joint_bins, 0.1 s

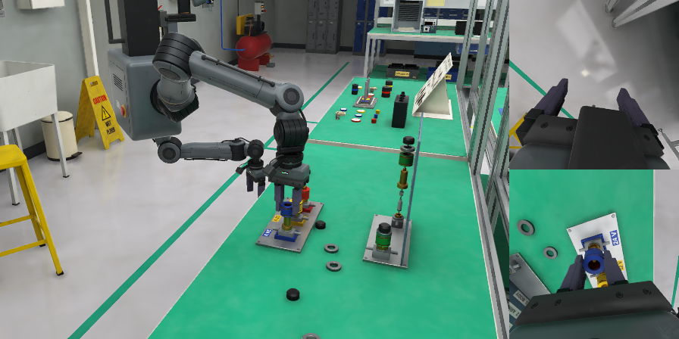R joints 30 131 -58 103 -61 29 45, 178 -688 898, 0 0 -100, -59 81 0, 36. L joints 12 -6 -24 82 -7 -95 31, 461 41 564, 0 0 -100, 0 -100 0, 94. Torso joints 253. Base. Camera -407 -1630 1468, 42 82 -39, 89 -46 0

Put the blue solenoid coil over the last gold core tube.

129 126 125 128 130 125 129 66 128 128 128 128 128 128 128 255 128 128 128 128
